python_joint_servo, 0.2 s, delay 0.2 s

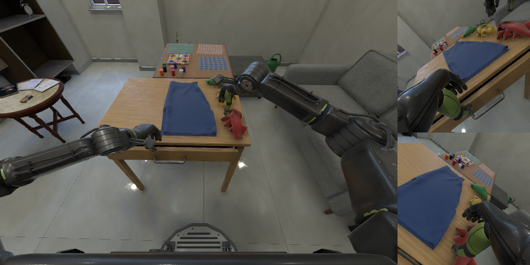R joints 74 33 -69 88 54 -69 49, 602 -109 920, -1 14 -99, 99 12 1, 70, tips 15 4 124, 21 89 125, 4 89 125, -12 90 122, -27 89 109. L joints 53 62 -70 128 34 -59 65, 444 174 851, 10 -16 -98, -98 17 -13, 33, tips 15 -23 124, 21 -71 126, 4 -71 126, -13 -71 121, -28 -73 109. Torso joints 371. Base. Head 0 50. Camera 95 0 1336, 65 0 -76, 0 -100 0
right.servo_j([1.289, 0.575, -1.209, 1.535, 0.947, -1.209, 0.850])
right.gripper.move(0.070)
right.move_thumb(0.015, 0.004, 0.124)
right.move_index(0.021, 0.089, 0.125)
right.move_middle(0.004, 0.089, 0.125)
right.move_ring(-0.012, 0.090, 0.122)
right.move_little(-0.027, 0.089, 0.109)
left.servo_j([0.930, 1.078, -1.224, 2.231, 0.595, -1.036, 1.135])
left.gripper.move(0.033)
left.move_thumb(0.015, -0.023, 0.124)
left.move_index(0.021, -0.071, 0.126)
left.move_middle(0.004, -0.071, 0.126)
left.move_ring(-0.013, -0.071, 0.121)
left.move_little(-0.028, -0.073, 0.109)
torso.move(0.371)
base.move(0.000, 0.000, 0.000)
head.move(0.000, 0.871)

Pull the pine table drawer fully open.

right.servo_j([1.289, 0.574, -1.210, 1.533, 0.947, -1.210, 0.850])
right.move_middle(0.004, 0.090, 0.125)
right.move_little(-0.027, 0.088, 0.109)
left.servo_j([0.929, 1.078, -1.224, 2.231, 0.594, -1.035, 1.135])
left.move_thumb(0.015, -0.023, 0.125)
base.move(-0.016, -0.001, -0.018)
